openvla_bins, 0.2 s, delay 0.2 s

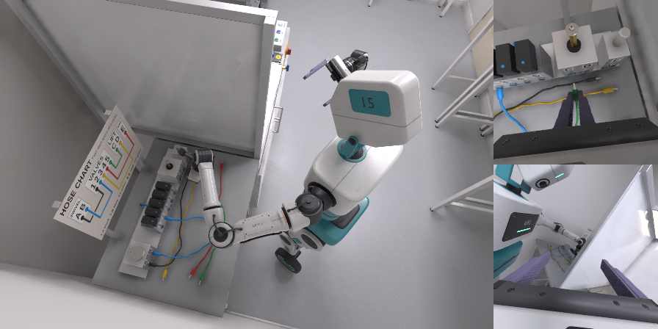R 290 -308 1154, -77 60 -23, -60 -80 -4, 128. L -247 59 1281, -33 34 88, 27 -86 43, 12. Base. Camera 1243, 1 -45 -89

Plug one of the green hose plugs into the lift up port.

128 128 128 128 128 128 255 125 128 130 128 128 128 1 128 128 128
